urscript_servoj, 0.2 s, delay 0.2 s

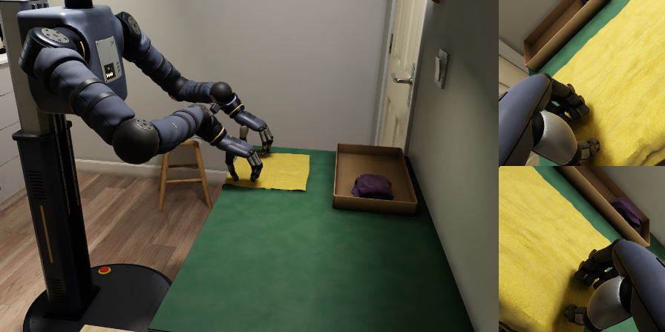R joints 61 31 -91 113 16 -76 83, 509 -45 820, 14 2 -99, 98 13 14, 33, tips 14 22 125, 21 69 125, 4 69 125, -12 70 122, -28 72 109. L joints 26 41 -46 116 19 -67 42, 521 154 819, 13 -3 -99, -97 22 -13, 33, tips 16 -21 124, 21 -69 125, 4 -70 125, -12 -70 121, -28 -72 109. Torso joints 677. Base. Camera 664 -1241 1360, -11 91 -39, 99 12 1
servoj([1.0587, 0.5482, -1.5805, 1.9650, 0.2785, -1.3294, 1.4472]) # right
rq_move(168) # right
set_thumb([0.014, 0.022, 0.125]) # right
set_index([0.021, 0.069, 0.125]) # right
set_middle([0.004, 0.069, 0.125]) # right
set_ring([-0.012, 0.070, 0.122]) # right
set_little([-0.028, 0.072, 0.109]) # right
servoj([0.4568, 0.7096, -0.7942, 2.0203, 0.3317, -1.1660, 0.7348]) # left
rq_move(167) # left
set_thumb([0.016, -0.021, 0.124]) # left
set_index([0.021, -0.069, 0.125]) # left
set_middle([0.004, -0.070, 0.125]) # left
set_ring([-0.012, -0.070, 0.121]) # left
set_little([-0.028, -0.072, 0.109]) # left
set_torso([0.677])
set_base([0.000, 0.000, 0.0000])

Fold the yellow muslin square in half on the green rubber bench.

servoj([1.1165, 0.5386, -1.5524, 1.9005, 0.3571, -1.2878, 1.3942]) # right
rq_move(174) # right
set_thumb([0.015, 0.023, 0.124]) # right
set_index([0.021, 0.070, 0.125]) # right
set_middle([0.004, 0.068, 0.125]) # right
set_ring([-0.013, 0.070, 0.122]) # right
servoj([0.5433, 0.6713, -0.7825, 1.9523, 0.3945, -1.1883, 0.6845]) # left
rq_move(174) # left
set_thumb([0.015, -0.024, 0.124]) # left
set_index([0.021, -0.069, 0.126]) # left
set_middle([0.004, -0.070, 0.126]) # left
set_ring([-0.012, -0.069, 0.121]) # left
set_base([0.000, 0.000, 0.0004])
